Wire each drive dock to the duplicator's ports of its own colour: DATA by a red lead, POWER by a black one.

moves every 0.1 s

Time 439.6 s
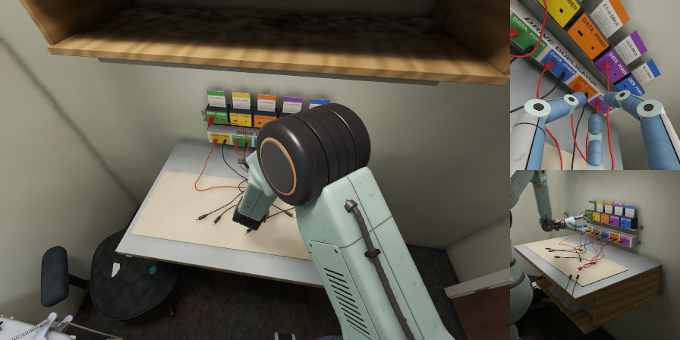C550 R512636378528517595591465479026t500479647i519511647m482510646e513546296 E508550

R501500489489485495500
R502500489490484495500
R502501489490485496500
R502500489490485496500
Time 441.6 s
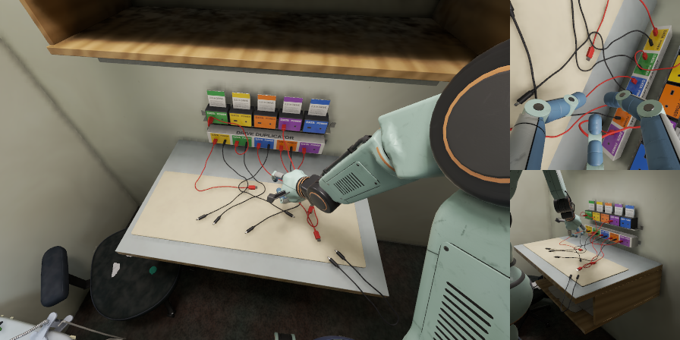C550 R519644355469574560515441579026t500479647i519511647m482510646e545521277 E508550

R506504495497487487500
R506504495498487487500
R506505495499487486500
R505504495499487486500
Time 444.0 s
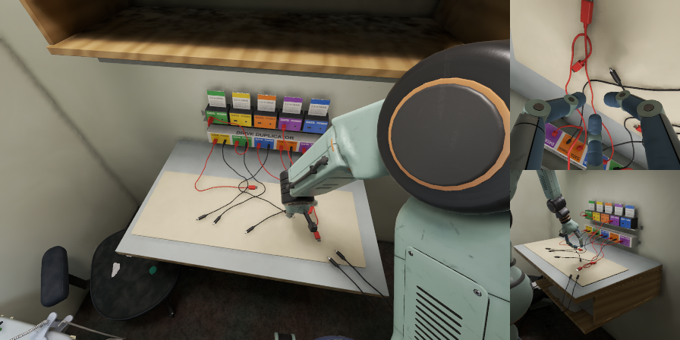C550 R534655343522590538403517517026t500479647i519511647m482510646e536523279 E508550

R504505496499487487500
R504506497499486487500
R504506498498486487500
R504506498499487487500
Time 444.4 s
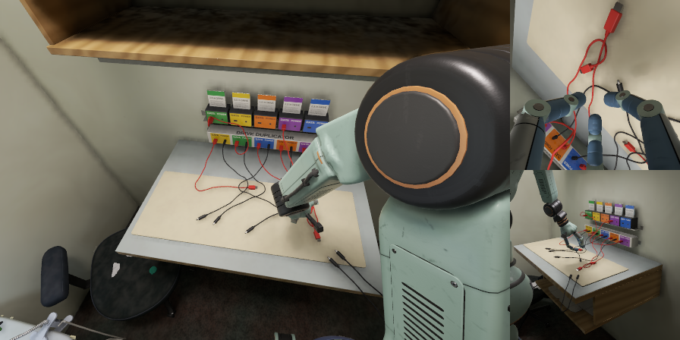C550 R536657341530586540406533499026t500479647i519511647m482510646e533525282 E508550

R504506497499487487500
R504507497499486487500
R505506498499486488500
R505507498499486488500
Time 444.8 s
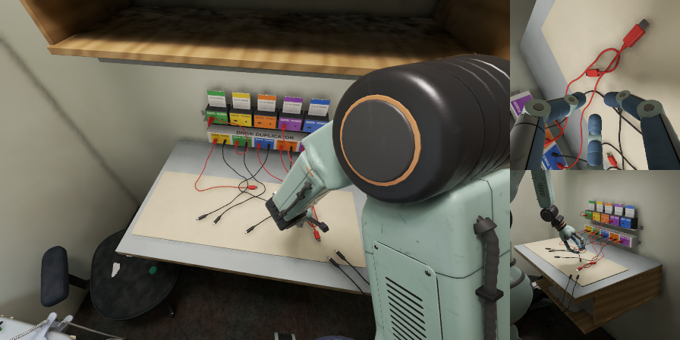C550 R538660341537580547418552477026t500479647i519511647m482510646e530528285 E508550

R504507498499486488500
R504507498500486488500
R505507498500486488500
R505508498499486488500
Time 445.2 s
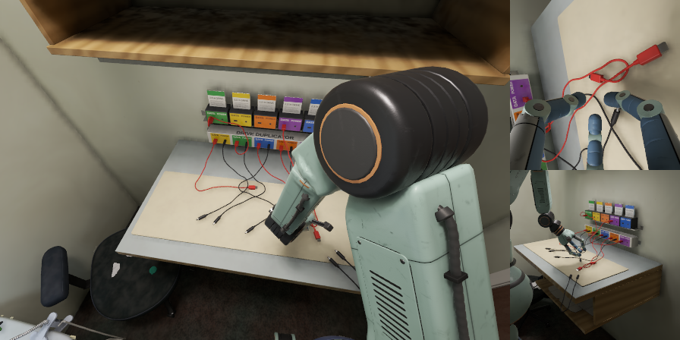C550 R540663340541573554435565460026t500479647i519511647m482510646e527532288 E508550

R505508500500486488500
R505509499500485489500
R505509499500485490500
R506509500500485490500
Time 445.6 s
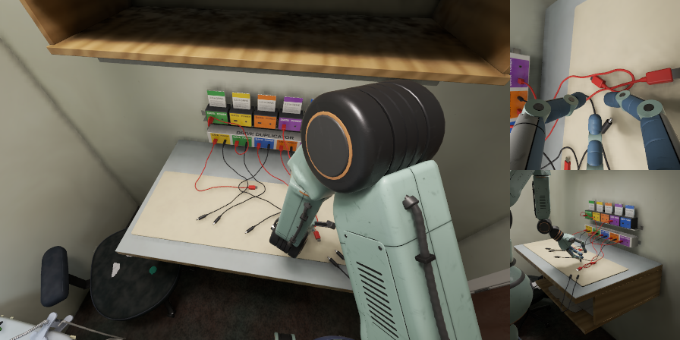C550 R542667340539567563457574448026t500479647i519511647m482510646e526538293 E508550

R507512500500487491500
R507513501500490494500
R505509500500494497500
hold
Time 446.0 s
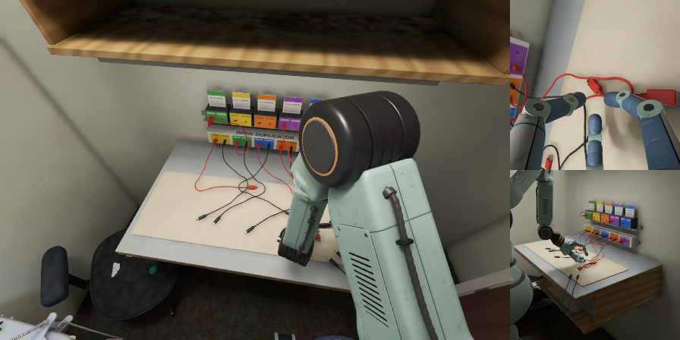C550 R545671340536564568470576443026t500479647i519511647m482510646e526544299 E508550

hold
hold
R504505506501500502500
R508510511502499503500
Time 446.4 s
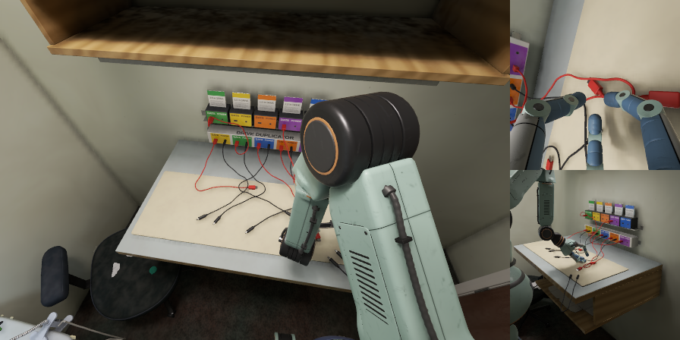C550 R546672342535564568469577444026t500479647i519511647m482510646e527544300 E508550

R510512512502499505500
R509510510503500506500
R508507509503500505500
R507505509
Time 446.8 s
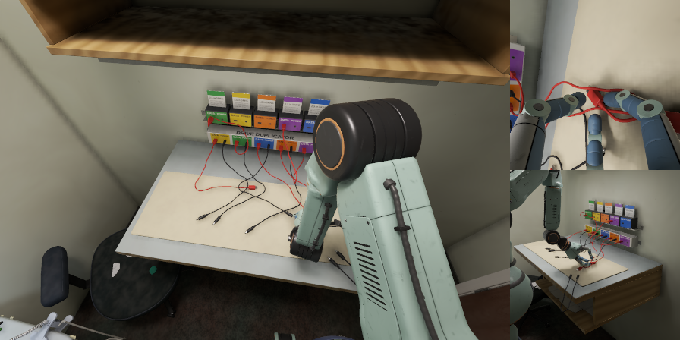C550 R549676346530564571464576447026t500479647i519511647m482510646e533549305 E508550

R506502508500501501500
R505501507500502500500
R505500504500503500500
R506500501500504500500
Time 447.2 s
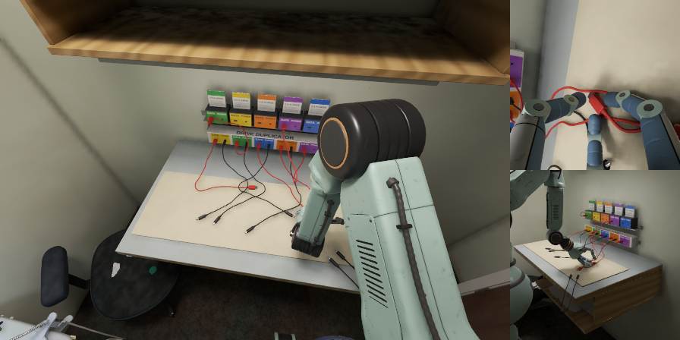C550 R551676349531564570462576447026t500479647i518511647m482510646e535550305 E508550

R507500499500505500500
R506500498500505500500m499501500
R505500498500504500500
R505500498500503500500
